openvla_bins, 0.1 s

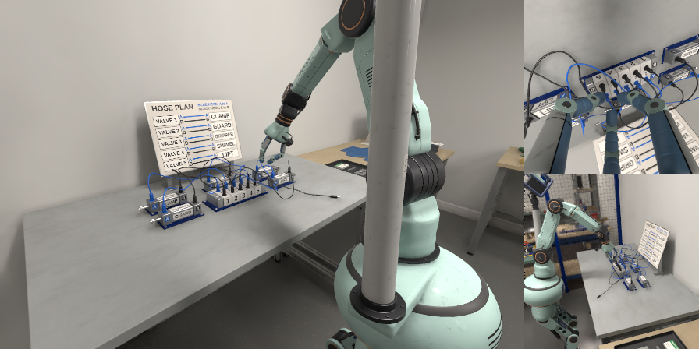R 12 -61 982, -40 83 38, -91 -40 -9, 23, tips 0 -19 147, 16 9 147, -18 11 147. Base. Camera 1321, 3 -93 -36

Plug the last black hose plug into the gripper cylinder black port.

146 127 130 126 135 112 38 128 128 128 128 128 128 128 128 128 128 128 128
